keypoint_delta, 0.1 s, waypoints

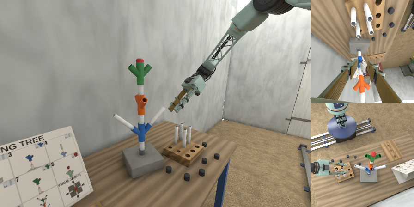R 117 246 800, -62 60 -50, 49 -20 -85, 44. Camera 534, 0 27 96, 100 -1 0

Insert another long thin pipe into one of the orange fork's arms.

R511556534494476472516491485
